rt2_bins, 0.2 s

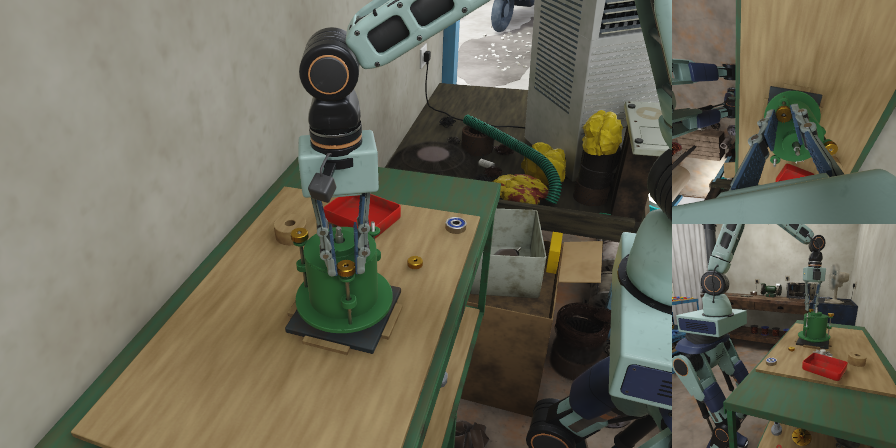R 464 150 178, 0 0 -100, 91 42 0, 26. Base. Camera 203 735 683, 35 -75 -57, -92 -37 -7

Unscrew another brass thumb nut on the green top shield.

0 128 128 128 128 127 221 231 128 128 128
